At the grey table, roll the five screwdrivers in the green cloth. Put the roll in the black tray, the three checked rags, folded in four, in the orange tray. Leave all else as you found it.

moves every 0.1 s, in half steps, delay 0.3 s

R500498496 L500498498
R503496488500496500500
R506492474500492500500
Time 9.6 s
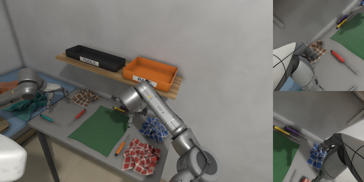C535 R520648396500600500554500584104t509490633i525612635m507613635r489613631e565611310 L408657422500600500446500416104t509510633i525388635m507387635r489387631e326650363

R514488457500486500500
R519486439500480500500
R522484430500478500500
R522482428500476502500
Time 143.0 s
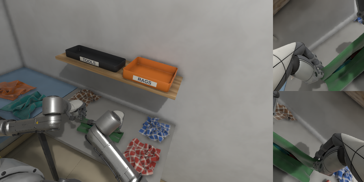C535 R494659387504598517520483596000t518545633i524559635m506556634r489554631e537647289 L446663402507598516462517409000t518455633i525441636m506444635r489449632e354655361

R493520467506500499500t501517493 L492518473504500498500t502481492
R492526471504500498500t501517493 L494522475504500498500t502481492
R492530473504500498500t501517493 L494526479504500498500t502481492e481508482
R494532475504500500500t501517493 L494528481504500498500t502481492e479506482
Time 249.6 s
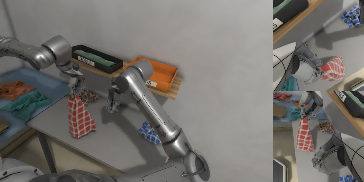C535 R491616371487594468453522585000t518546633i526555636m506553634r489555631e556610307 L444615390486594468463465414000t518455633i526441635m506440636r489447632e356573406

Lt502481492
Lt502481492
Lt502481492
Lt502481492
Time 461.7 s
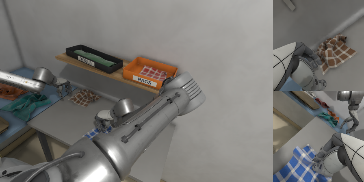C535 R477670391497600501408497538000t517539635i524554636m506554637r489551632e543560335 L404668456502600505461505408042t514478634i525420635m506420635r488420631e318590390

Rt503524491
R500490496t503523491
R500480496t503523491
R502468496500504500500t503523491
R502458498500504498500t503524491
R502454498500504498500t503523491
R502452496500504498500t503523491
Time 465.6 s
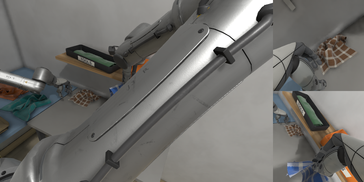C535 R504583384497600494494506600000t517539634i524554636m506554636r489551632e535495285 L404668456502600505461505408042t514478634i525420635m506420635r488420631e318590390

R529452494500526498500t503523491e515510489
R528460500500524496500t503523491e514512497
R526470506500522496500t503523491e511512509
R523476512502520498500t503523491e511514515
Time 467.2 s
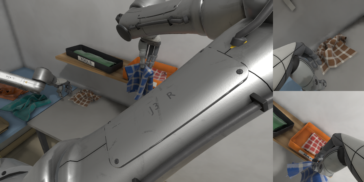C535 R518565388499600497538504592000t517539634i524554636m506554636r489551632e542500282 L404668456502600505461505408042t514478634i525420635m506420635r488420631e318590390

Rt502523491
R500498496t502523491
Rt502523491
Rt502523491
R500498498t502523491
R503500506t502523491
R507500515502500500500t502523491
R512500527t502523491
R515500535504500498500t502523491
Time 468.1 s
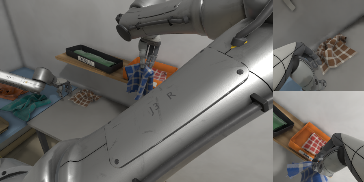C535 R518565388499600497538504592000t517539634i524554636m506554636r489551632e542500283 L404668456502600505461505408042t514478634i525420635m506420635r488420631e318590390

R517502540504500498500t502523491
R517502540504500498500t502523491
R517502540504500498500t502523491e491504537
R517502538504500498500t502523491e489504535
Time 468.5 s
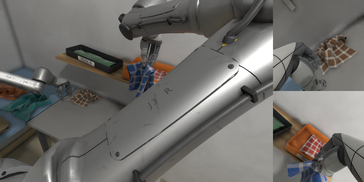C535 R521566395499600498538502592000t517539634i524554636m506554636r489551632e541502288 L404668456502600505461505408042t514478634i525420635m506420635r488420631e318590390

R517502538504500498500t502523491
R517506538504500498500t502523491
R517510538506500499500t502523491
R517514536t502523491
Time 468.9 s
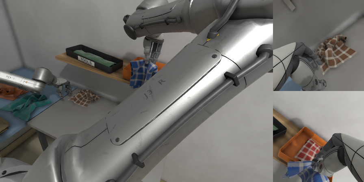C535 R524567404500600500538500593000t517539634i524554636m506554636r489551632e540503295 L404668456502600505461505408042t514478634i525420635m506420635r488420631e318590390

R517514536504500498500t502523491
R517514534504500498500t502523491
R515514533504500498500t502523491e493512534
R515514529504500498500t502523491e491512533
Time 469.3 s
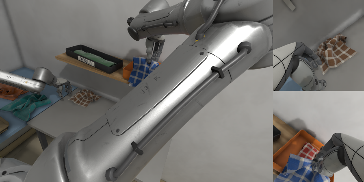C535 R528569412501600502538497593000t517539634i524554636m506554636r489551632e539505301 L404668456502600505461505408042t514478634i525420635m506420635r488420631e318590390

R514514527504500498500t502523491
R512516525504500498500t502523491
R512518525504500498500t502523491
R512518525506500499500t502523491
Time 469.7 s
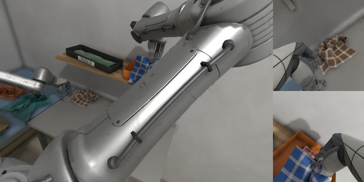C535 R531572420502600504538495593000t517539634i524554636m506554637r489551632e538508307 L404668456502600505461505408042t514478634i525420635m506420635r488420631e318590390

R512518521t502523491
R510516519504500498500t502523491
R509516517504500498500t502523491
R509516517504500498500t502523491
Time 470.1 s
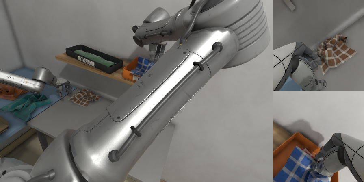C535 R534576426503600507538492592000t517539634i524554636m506554637r489551632e538511311 L404668456502600505461505408042t514478634i525420635m506420635r488420631e318590390

R509516515t502523491
R509516515504500498500t502523491
R507514513t502523491e494512520
R507514511504500498500t502523491e494510520
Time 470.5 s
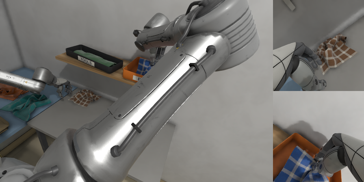C535 R535580430504599509537490592000t517539634i524554636m506554637r489551632e538514315 L404668456502600505461505408042t514478634i525420635m506420635r488420631e318590390

R505512508t502523491
R506512505t502523491
R504512504502500500500t502523491
R504510504504500500500t502523491
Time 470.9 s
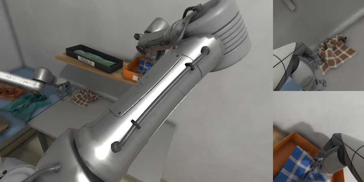C535 R537584434505599511537488592000t517539634i524554636m506554637r489551632e538516317 L404668456502600505461505408042t514478634i525420635m506420635r488420631e318590390

R502508502t502523491
R502506500t502523491
Rt502523491
Rt502523491
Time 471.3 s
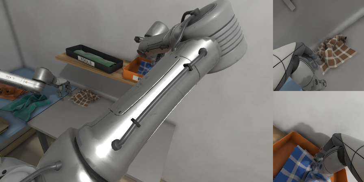C535 R538586435505599513537486592000t517539634i524554636m506554637r489551632e538517318 L404668456502600505461505408042t514478634i525420635m506420635r488420631e318590390

Rt502523491
Rt502523491
Rt502523491
Rt502523491
R502498496t502523491
Rt502523491
Rt502523491
Rt502523491
Rt502523491
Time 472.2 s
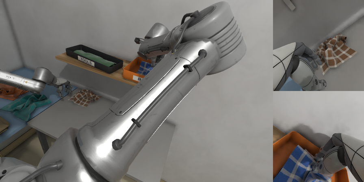C535 R538586436505599513537486592000t517539634i524554636m506554637r489551632e539518318 L404668456502600505461505408042t514478634i525420635m506420635r488420631e318590390

Rt502523491
Rt502520493i498490496m500494496r500503500
Rt500507496i500502499m500505498r500512501
R501498494t498492499i501516500m500516499r500518501
Rt498486500i500520501m500520500r500518500
Rt497483501i500519499m500517500r500510499
Rt498491501i500509500m500508500r500508499
hold
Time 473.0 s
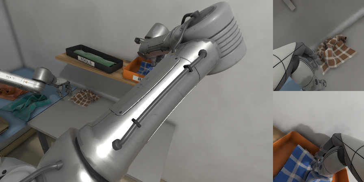C535 R538586435505599513537486592009t517538633i525563635m506564635r489565632e539518318 L404668456502600505461505408042t514478634i525420635m506420635r488420631e318590390

hold
Rt500501500i500499500
R500498496
R501496494
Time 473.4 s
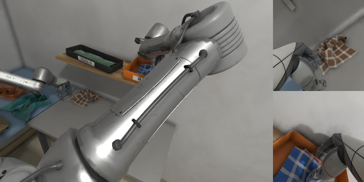C535 R538586435505599513537486592035t514525634i525576636m506576635r489575631e539518318 L404668456502600505461505408042t514478634i525420635m506420635r488420631e318590390

R499496494
R499496492
R499496494
R501494494
R501490494
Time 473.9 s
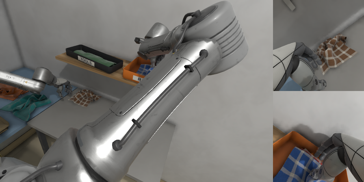C535 R537586435505599513537486592034t514526634i525576636m506576635r489576631e539517318 L404668456502600505461505408042t514478634i525420635m506420635r488420631e318590390

R501486492
R499480492
R499476490500498500500
R497474488498494500500
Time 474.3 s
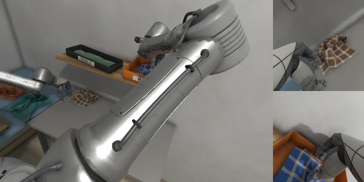C535 R537585434505599513537486592034t514526634i525576636m506576635r489576631e539517317 L404668456502600505461505408042t514478634i525420635m506420635r488420631e318590390

R500474482498488498500
R500472480496480498500
R502470476496476500500
R500468476496476500500e507496485
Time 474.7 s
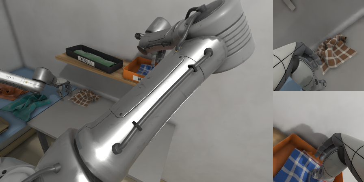C535 R537580432505599512533487593034t514526634i525576636m506576635r489576631e539515314 L404668456502600505461505408042t514478634i525420635m506420635r488420631e318590390

R500472478496478500500e505498488
R499476484498484500500
R499486488498490500500
R501494492
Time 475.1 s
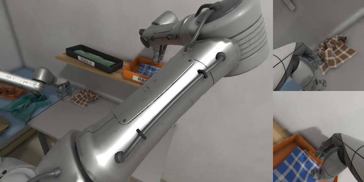C535 R537574428504599510517489598034t514526634i525576636m506576635r489576631e542513309 L404668456502600505461505408042t514478634i525420635m506420635r488420631e318590390

hold
hold
hold
R495496488t500497500i500503500m500503500r500503500
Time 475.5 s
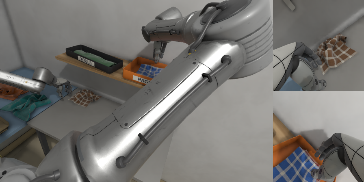C535 R537572427504599510513490599034t514526634i525576636m506576635r489576631e542513308 L404668456502600505461505408042t514478634i525420635m506420635r488420631e318590390

R488494477498498500500t499496500i500505500m500504500r500505500
R481492466i500504500
R476490458496498502500
R474490454t500499500
R472490453496498502500e500484478
